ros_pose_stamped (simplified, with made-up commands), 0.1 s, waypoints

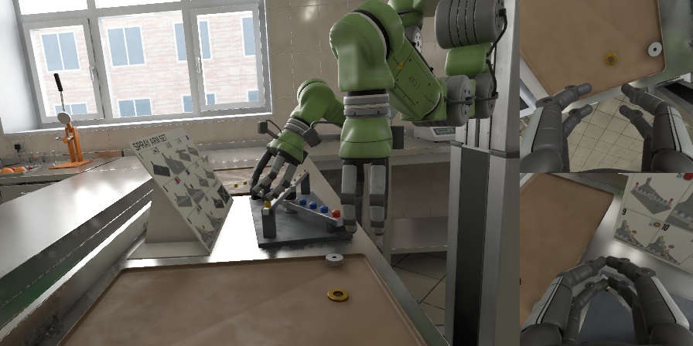R 561 264 128, 55 28 -79, 44 -90 -1, 0, tips 18 -6 147, 18 6 147, -18 8 148, -18 -4 144. L 400 528 147, 0 0 -100, -37 -93 0, 41, tips 19 28 146, 18 -29 146, -18 -29 146, -18 29 146. Base. Camera 537 1016 327, 3 -98 -20, -100 -2 -7
right_pose: {position: {x: 0.5610, y: 0.2640, z: 0.1279}, orientation: {x: -0.921, y: -0.213, z: -0.318, w: 0.076}}
right_gripper: {position: 0.0000}
right_thumb: {thumb_x: 0.0184, thumb_y: -0.0065, thumb_z: 0.1467}
right_index: {index_x: 0.0184, index_y: 0.0060, index_z: 0.1470}
right_middle: {middle_x: -0.0184, middle_y: 0.0078, middle_z: 0.1479}
right_ring: {ring_x: -0.0184, ring_y: -0.0044, ring_z: 0.1436}
left_pose: {position: {x: 0.4002, y: 0.5283, z: 0.1475}, orientation: {x: 0.982, y: -0.191, z: 0.001, w: 0.000}}
left_gripper: {position: 0.0413}
left_thumb: {thumb_x: 0.0187, thumb_y: 0.0283, thumb_z: 0.1462}
left_index: {index_x: 0.0184, index_y: -0.0289, index_z: 0.1463}
left_middle: {middle_x: -0.0184, middle_y: -0.0289, middle_z: 0.1460}
left_ring: {ring_x: -0.0184, ring_y: 0.0286, ring_z: 0.1463}
base: {forward: 0.0000, left: 0.0000, turn_left: 0.000}

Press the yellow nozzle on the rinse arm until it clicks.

right_pose: {position: {x: 0.5564, y: 0.2596, z: 0.1274}, orientation: {x: -0.924, y: -0.210, z: -0.312, w: 0.072}}
right_gripper: {position: 0.0063}
right_thumb: {thumb_x: 0.0184, thumb_y: -0.0172, thumb_z: 0.1465}
right_index: {index_x: 0.0184, index_y: 0.0160, index_z: 0.1465}
right_middle: {middle_x: -0.0184, middle_y: 0.0148, middle_z: 0.1463}
right_ring: {ring_x: -0.0184, ring_y: -0.0171, ring_z: 0.1462}
left_pose: {position: {x: 0.4006, y: 0.5281, z: 0.1475}, orientation: {x: 0.982, y: -0.191, z: 0.001, w: 0.001}}
left_thumb: {thumb_x: 0.0187, thumb_y: 0.0288, thumb_z: 0.1462}
left_index: {index_x: 0.0184, index_y: -0.0290, index_z: 0.1462}
left_middle: {middle_x: -0.0184, middle_y: -0.0291, middle_z: 0.1460}
left_ring: {ring_x: -0.0184, ring_y: 0.0283, ring_z: 0.1462}
base: {forward: 0.0000, left: 0.0001, turn_left: 0.000}
